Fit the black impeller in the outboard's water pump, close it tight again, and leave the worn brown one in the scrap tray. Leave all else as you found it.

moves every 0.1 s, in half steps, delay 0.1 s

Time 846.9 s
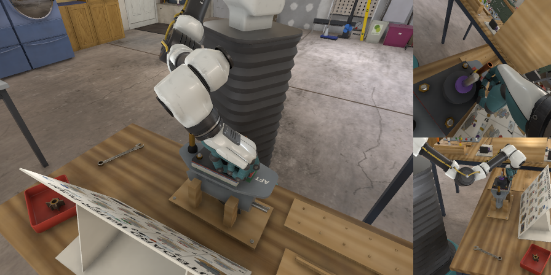C538 R514591338499600501595501468000t517538606i519560607m506543565r490541559l479540553e478549421

R503494503498522499500t500499500i499501500m500500502
R504496501498466499500t501497501i500502500
R504498499499424502500i500502499
R504498499500404500500
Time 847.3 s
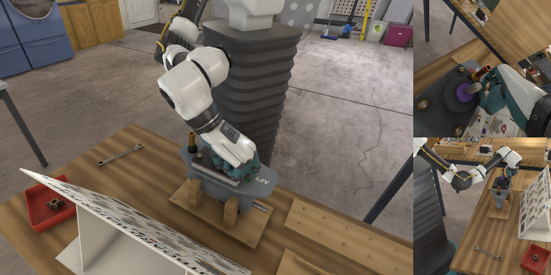C538 R515591338500600500598500478003t518534607i518562607m506543567r490540560l478540555e479549419

R504496501500402500500t500500499i500500499
R505494504500420500500i500499500
R504494506500452500500
Rt500501498
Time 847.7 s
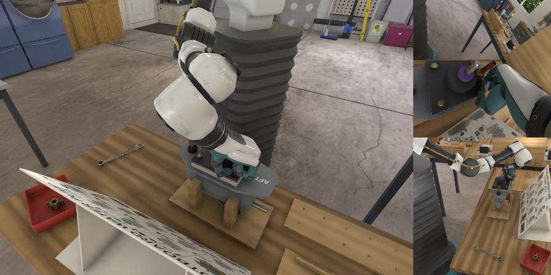C538 R515591338501600500596499529005t518533607i518562606m506543567r490540560l478540555e494540406

hold
hold
Rt500502499
hold
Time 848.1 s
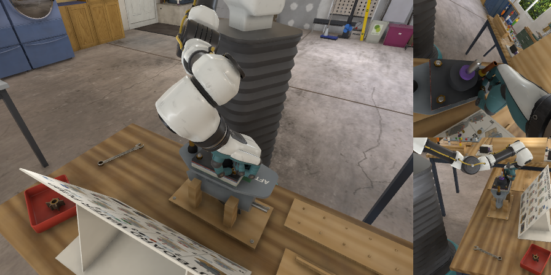C538 R515591338500600500595500531004t518533606i518562606m506543567r490540560l478540555e494539406

Rt500499500i500497501m500500507r500500506l500499505
R501496504500496500500t500499501
Ri500499501
R501496504500500500500t500506498i500497498m500501501r499500500l501500500
R499498502499518502500t501512495i502492495m500500497r500500497l501500497
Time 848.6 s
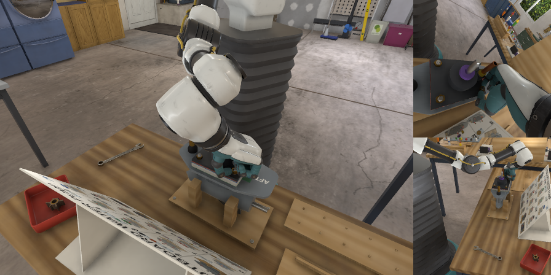C538 R515590338500600501595499532004t518532606i518560608m506543574r490540566l478539560e495539406

R497498501499550502500t502516491i503488492
R497496503499576502500t501514492i502488493m500500497r500500497
R498496506498596499500t501514493i501487493m500500497r500500497l501501497
R498494506498602499500t502511495i501489495l501500498
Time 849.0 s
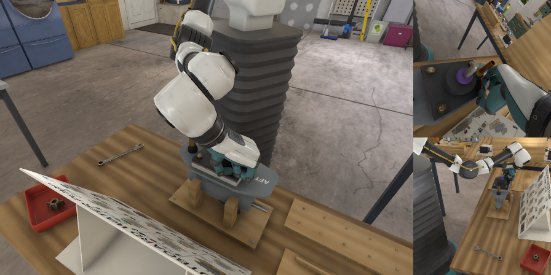C538 R515591338499600501600501499000t517537604i518559606m506543570r490540563l479539557e483547416

R501492504499580497500t501505498i501495498m500499500r500501500l501500500
R503494503499542497500t501499500i501500500m500500502r500500502l500500502
R504496501500486500500t501497500i501502499l500500502
R502496501499438502500
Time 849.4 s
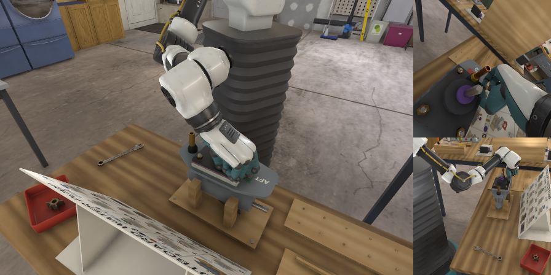C538 R515591338500600500590500457001t516535605i519560607m507543570r490540563l479539556e476550423

R502496501500408500500
R504496501500400500500
R505496504500408500500t500503501i498502501m500500504r500500503l500500503
R505494504500436500500t501501500i499499500
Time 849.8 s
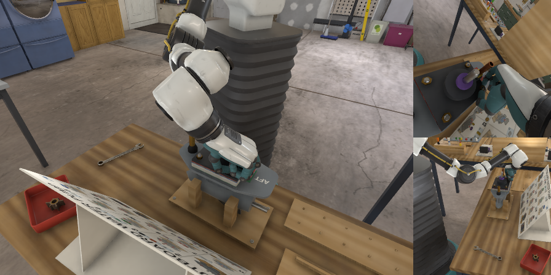C538 R515591338500600500599500511004t517534605i519562606m507543571r490540563l479539557e490542409

R502494505500468500500t501507497i500494498m500501500r500501500l500501500
Rt502513493i502488494m500500497r500500497l500500497
R500496506500506500500i502490495l501500497
R499496504499536502500t501510495i501492496m500500497r500500497l501500498
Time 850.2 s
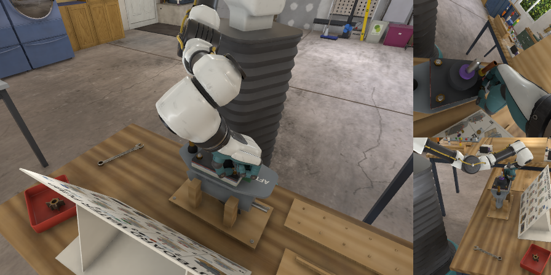C538 R515591338500600500595500532001t517536605i518560606m507544571r490540563l479539557e494539406

R499496504499568502500t502511494i502491496m500500497r500500497l501501498
R498496506499592502500t502512493i502490495m500500497l500500498
R498496506498602499500t502513493i502489495m500500497r500500497l500500498
R500496506499594497500t501508496i501493497m500500499r500500499l500500499
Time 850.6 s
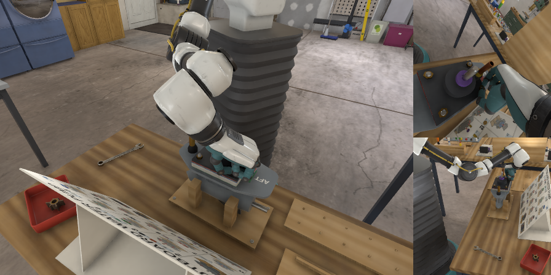C538 R515591338499600501599501489000t517536606i518560606m507543568r491540560l479540555e480548418

R502494505499560497500t500501499i500499499m500500501r500500501l500500501
R503494503500512500500t500497501i500502500m500500502
R504496501499456502500t501497501
R504498499499418502500
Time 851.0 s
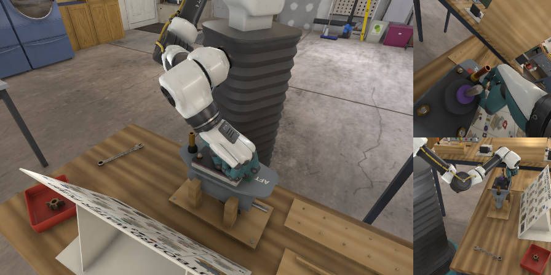C538 R514591338500600501592500461003t517535606i518562607m507543568r491540561l479540555e477550421

R504496499500402500500t500499500i500501500
R504496501501402498500i500500501m500500503r500500502l500500502
R505494504501424498500t500505500i500496501m500500506r499500505l500499505
R504494506500454500500t500505500i500496501
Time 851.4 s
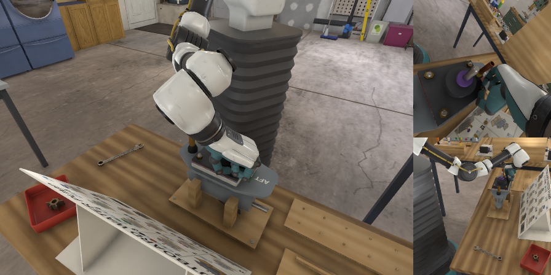C538 R515591338500600500599500513005t517533606i518562607m507543570r491540561l479540556e489543410

Rt500499500i500498500
R500496506497498501500t501505496i501495497m500500499r500501500l500500499
R499498504497524501500t501512493i502490494m500500497r500500497l501500497
R497498503499558502500t502516491i503487492
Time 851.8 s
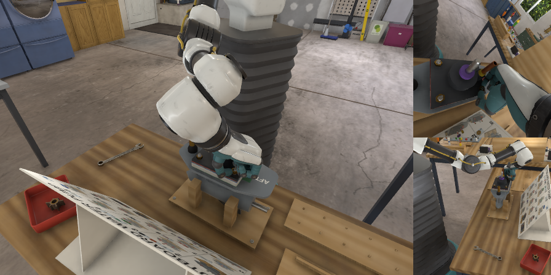C538 R515591338500600500595500532003t517534606i518560608m507543574r490540565l478539559e493540407

R497496503500584500500m500500497r500500497l501501497
R498496506500598500500m500500497r500500497
R499494504499600497500t502511495i499490495
R501494504499574497500t502504498i499495498m500500501r500500501l500499500
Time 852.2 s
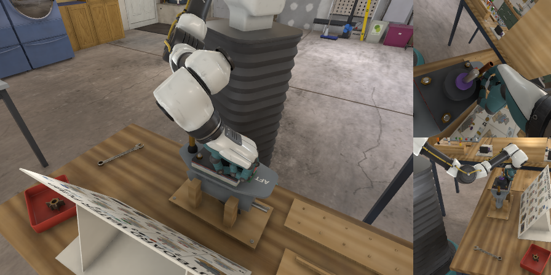C538 R515591338499600501598501479000t516537605i522558607m507543570r490540561l479540556e478549420

R503494503499534497500t501498500i500501500m500500502l500499501
R504496501500476500500t501497500i501502499
R502498501499428502500i501502499l500500501
R503496499499404502500
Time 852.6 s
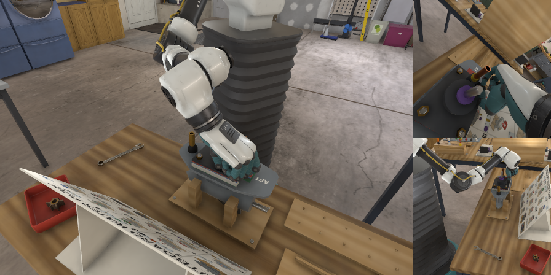C538 R515591338500600501594500467003t516534605i520561607m507543571r490540563l479539556e479549419

R504496501500402500500
R505496504501414498500t501504501i497501501m499500503r500500503l500500503
R504494506501442498500
R502494505500472500500t501500500i498500500
